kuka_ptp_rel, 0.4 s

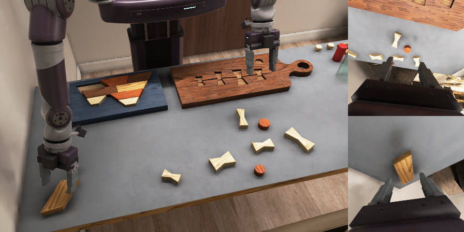R joints 23 66 23 69 47 -5 -41, 545 -411 63, 36 -23 -90, 51 86 -1, 71. L joints 21 26 32 132 -16 -33 -6, 349 264 191, 40 0 -92, 0 100 0, 68. Torso joints 888. Base. Camera 1031 -183 828, -65 15 -75, 23 97 -1

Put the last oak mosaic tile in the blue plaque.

R: PTP_REL {A1 -0.10, A2 4.00, A3 -4.47, A4 0.31, A5 2.01, A6 0.07, A7 -1.93}
L: PTP_REL {A1 0.10, A2 0.03, A3 -0.02, A4 -0.03, A5 -0.11, A6 0.02, A7 0.01}
